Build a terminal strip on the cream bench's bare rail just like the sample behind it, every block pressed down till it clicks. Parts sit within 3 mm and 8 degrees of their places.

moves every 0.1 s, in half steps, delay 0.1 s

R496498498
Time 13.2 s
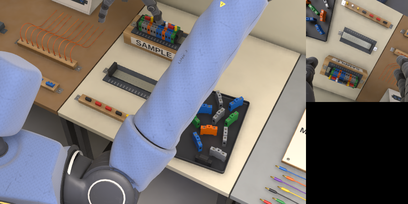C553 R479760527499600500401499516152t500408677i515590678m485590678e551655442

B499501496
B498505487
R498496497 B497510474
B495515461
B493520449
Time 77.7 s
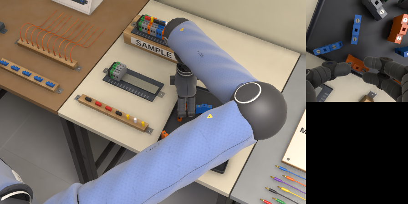C553 R522825486500600500503500400021t500478659i515521660m485521660e548697388

R497514499
R497510502
R498504501
R497502499
R497502499
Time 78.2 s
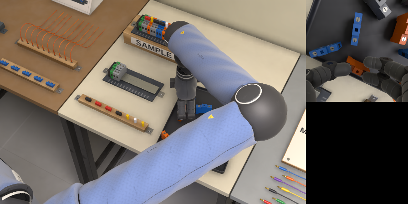C553 R522828486500600500503500400021t500478658i515521660m485521660e549699389

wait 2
Rt500504500i500495500m500495500
hold
Ri500495500
Rt500503500i500495500m500499500
Ri500495500m500501500
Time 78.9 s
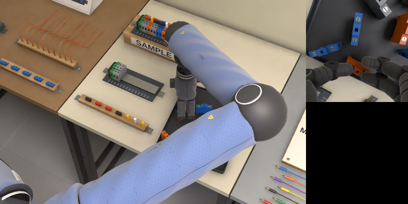C553 R522828486500600500503500400013t500481658i515516660m485518660e549699389

Rt500503500i500495500
Rt500503501i500495500
Rt500503501i500495500
Rt500499500i500500499
Rt500501499i500500499m500497499
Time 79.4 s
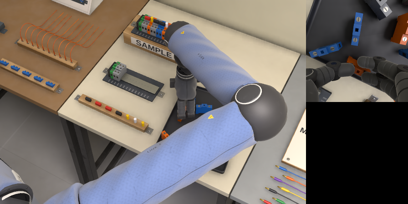C553 R522828486500600500503500400007t500484658i515510660m485519660e549699389

Rt500503498i500499498m500495498
Rt500504498i500497499
R497498499t500505498i500497499m500494499
R497494499
R497486499i500498500m500494498
R497478499t500506497m500493497
R496460500
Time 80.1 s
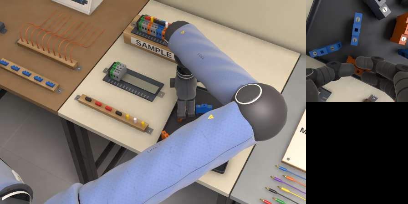C553 R522827486500600500503500400005t500485658i515506658m485519660e549699389

R492440503
R481438515500502500500e483466506
R463456531499504498500
R442476550497506499500
R422490564498506501500
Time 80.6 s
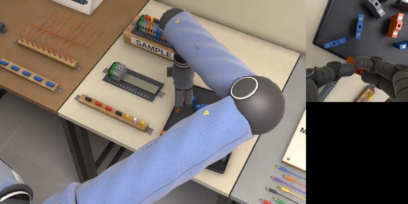C553 R518816489500600500502500400004t500485658i515505658m485519660e545691390

R413496572498506501500
R410498575500506500500e455508589
R408496576500508500500e449506587
R412496573500508500500e449510583
R410500575500508500500e445516585
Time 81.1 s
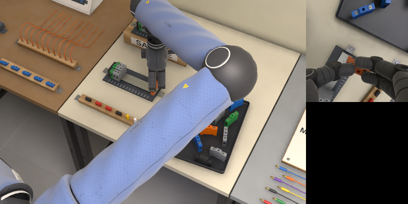C553 R499815505500600499497499400004t500485658i515505658m485519660e534692411

R412504573500506500500e444520583
R418516569500506500500e448526579
R429534560e456536571
R451540541503504501500e471538552
R472534520
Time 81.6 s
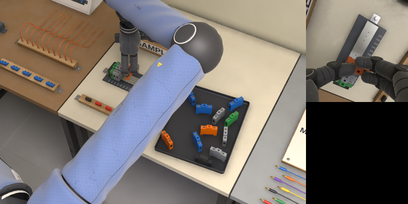C553 R476818525499600497490497401004t500485658i515505658m485519660e520697432

R490516506
R496506500500500500500
R497500499500500500500
R497498499
hold
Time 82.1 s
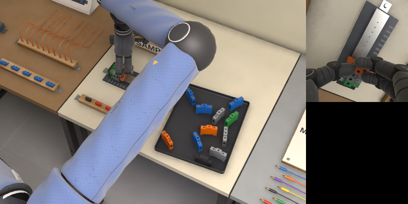C553 R472823528499600498489498401004t500485658i515505658m485519660e518700436

R497500502i500499499m500491496
R494504506499500498500
R491506508
R492508505
R494510502499500498500
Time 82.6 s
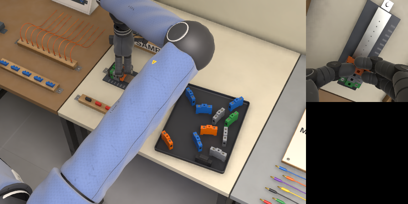C553 R472824529499600498489498401004t500485658i515504657m485519661e517701438

R497510499
R496512500
R498512501
R497514499
R497518499
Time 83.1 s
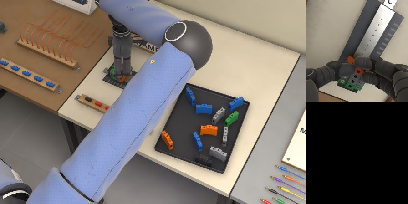C553 R471827530500600497489497401004t500485658i515504657m485519660e516703439

R497518499
R497518499m500492498
R497512499
R497504499
R497498499
R497492499
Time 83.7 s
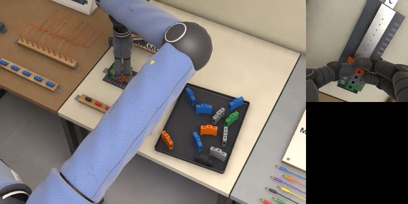C553 R471827530500600497489497401004t500486657i515504657m485520659e516703439

R498490497
hold
R497492499
hold
hold
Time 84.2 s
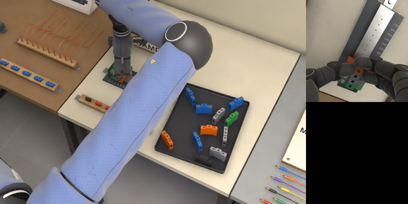C553 R471826530500600497489497401003t500486658i515504657m485519661e516703439

R501484497t500503498m500496498
R506476494500502500500t500499500m500500499
R527474483t500498500i500502500m500502500
R549480469500504500500t500492501i500513501m500508500
R572490456500506500500t500492500i500515502m500506500e547494448
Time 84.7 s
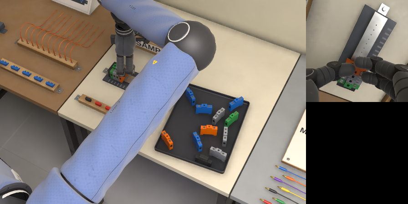C553 R475822527500600497488497401005t500485658i515505657m485520661e518700436

R587496446500506500500t500494500i500513502m500501499e554494437
R594498442500506500500m500497500e559498429
R592498440500506500500i500503501m500497500e558500427
R592498440500508500500e553500430
R592498440500508500500
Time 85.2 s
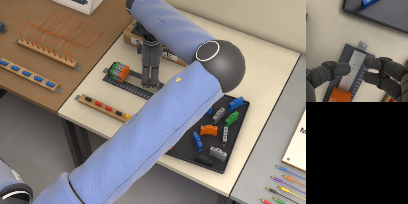C553 R498822513500600498482498402021t500477658i515520660m485521660e532698419

R592498443500508500500
R592498443501506497500
R592498440501506497500
R591498442500506500500e534502431
R592498440500508500500
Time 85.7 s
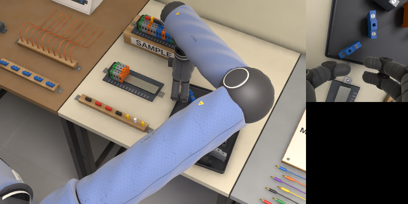C553 R523822498500600499476499403021t500477658i515521660m485521660e544698399

R592496443500508500500
R592496443501508497500
R587498446501506497500
R567498457499504498500e517504456
R547498470500504500500e510502472
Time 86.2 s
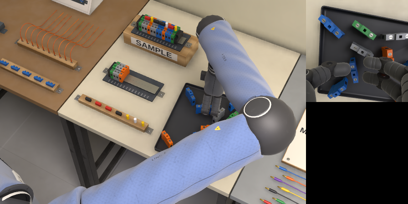C553 R546822485500600500470500404021t500477658i515521660m485521660e552699381

R524502485
R508506495
hold
hold
hold
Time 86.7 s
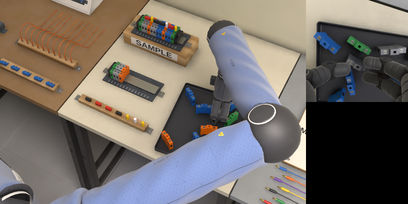C553 R553823480500600500469500405021t500477658i515521660m485521660e554700377

R494502499
R496510498
R497516499500502500500
R498516501
R498514501
R497510499
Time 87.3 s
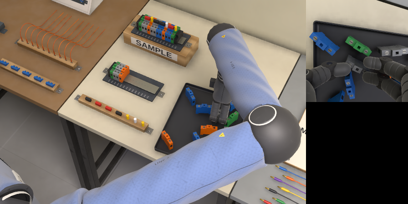C553 R553826480500600500468500405021t500477658i515521660m485521660e554702377

R497506499
R497502499
R497502499
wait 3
Rt500501501
R497502499499500498500t500505500i500495500m500496500
hold
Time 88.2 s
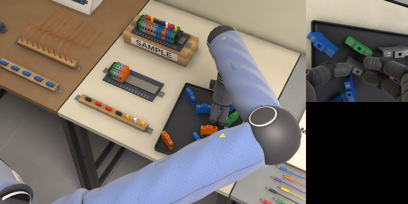C553 R553828480500600500468500405021t500477658i515521660m485521660e555703377

Ri500495500m500496500
Rt500503501i500495501m500496501
Rm500501501
Rt500503501i500495500
Rt500499500i500494499
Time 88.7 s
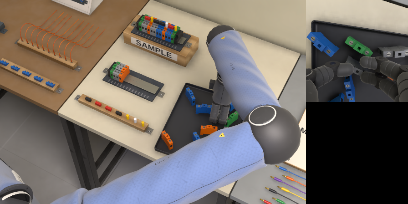C553 R553828480500600500468500405010t500483658i515513661m485517660e554703377

Rt500499500i500497499m500499500
Rt500501499i500499499m500498499
Rt500504498i500499498m500496499
R497500499t500505498i500498498m500495499
R497496499
R497490499i500498499m500494498
R497480499t500506498
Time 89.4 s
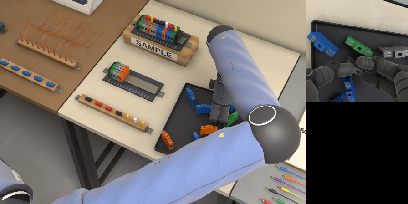C553 R553828480500600500468500405006t500484658i515508658m485518660e554703378

R496466500i500498500m500493497
R492442503
R484426508500498500500e484462501
R462432522
R438452537500496500500
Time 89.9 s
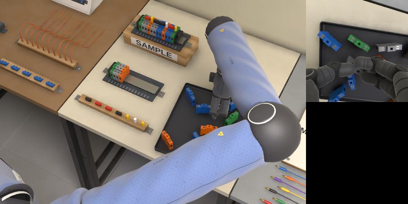C553 R552818481500600500468500405005t500485659i515505658m485518661e552697376

R415476550498494501500
R404490557498492501500
R398498559497492499500e469496577
R398498559500492500500e468498575
R398498559500492500500e467500574
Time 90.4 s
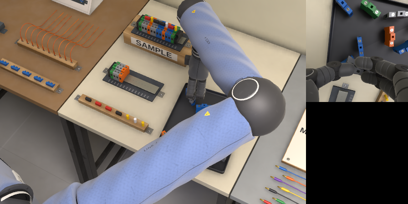C553 R533811492500600500473500404004t500485659i515505658m485518661e546692390

R400498559501492502500t500506497i500499500m500491497e464502573
R400496559501492502500e461504575
R400496559498492501500
R396498560498490501500
R397502562501492502500
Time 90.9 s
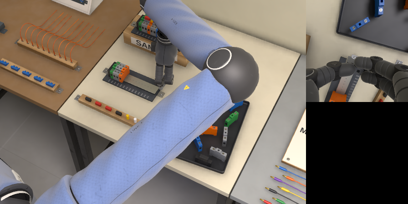C553 R507811507500600499480499402004t500485659i515505658m485518661e535691410

R400512559501492502500
R405524556500492500500e451522575
R419544548500494500500e455530570
R436550537501496502500
R459542522501496502500t500507496i500499500m500490495
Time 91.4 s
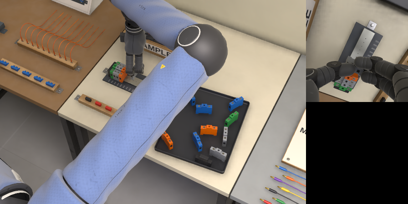C553 R480817524500600498488498401004t500485659i515504658m485518662e522695429

R482524509
hold
hold
hold
hold
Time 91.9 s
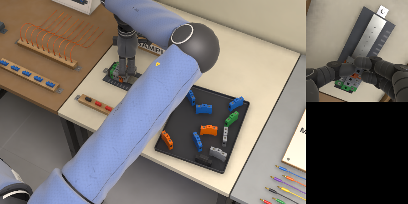C553 R475823527499600498489498401003t500485659i515504658m485518662e520700434

hold
hold
R498500501
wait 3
R492502503499504498500
R490504506498506497500
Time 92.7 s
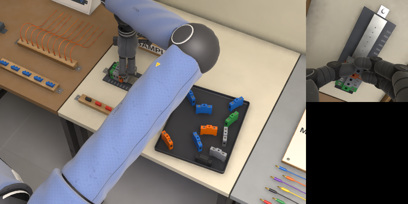C553 R475823527499600498489498401003t500485659i515504658m485518662e520700434

R490508506
R495508503
R497510499
R497510499
R496512500
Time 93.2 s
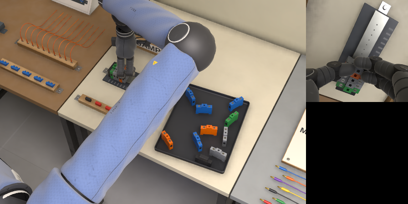C553 R474826528500600497487497401003t500485659i515504658m485518661e518702437

R496516500
R497518499t500506497
R497520499m500491497
R497520499497500499500
R497518499
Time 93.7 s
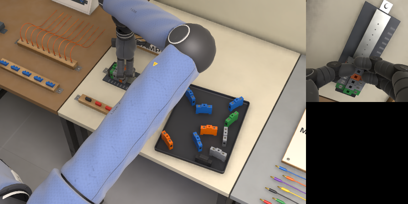C553 R474827528500600498487497401003t500486658i515504658m485520660e518703437

R497510499
R496502498
R496496498
R496492498
hold
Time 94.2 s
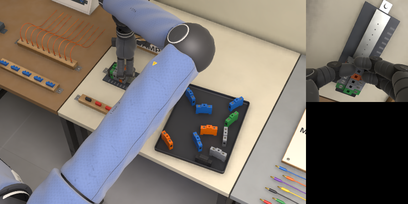C553 R474827528499600496487496401003t500486658i515504658m485520661e518703437

R497494499
Rt500507496m500491496
hold
R497494499t500505497m500493497
R497484499t500502499m500497499
R501476497t500499500i500501500m500501500
R515474486500498500500t500498500i500502500m500503500
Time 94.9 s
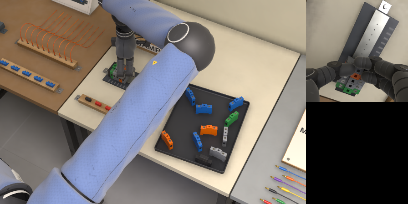C553 R474826528500600496487496401003t500486659i515504658m485519662e517702437

R532482472500496500500t500493500i500512501m500507500
R553490454500492500500t500492500i500515502m500506499e541488452
R571496440501490502500i500513502m500501499e551486436
R582498431501490502500m500498499
R585498429500488500500m500497499
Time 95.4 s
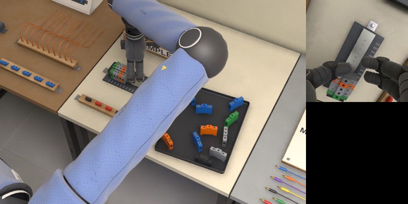C553 R482822521500600497491497400018t500479659i515515659m485524661e525697427

R582498431500488500500i500502500
R582498431500488500500
R583498430500490500500e546492420
R585496429500488500500
R585496429500488500500
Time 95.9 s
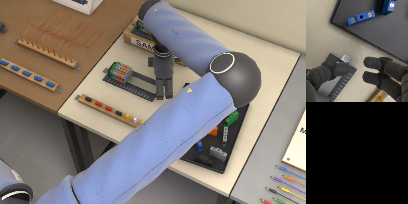C553 R505822503500600498501498400022t500477659i515521660m485521660e539695405

R583498430500490500500
R583498430500490500500e533498419
R582498431500488500500e528496422
R582496431502488499500e526498422
R584498427501488497500
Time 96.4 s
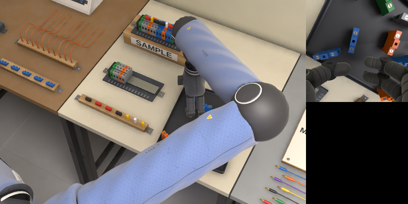C553 R528822484499600499511499401022t500477659i515521660m485521660e549693383

R584498427499490498500
R580496432500490500500
R569498441500490500500e513502439
R553498454500492500500
R530500473499496498500
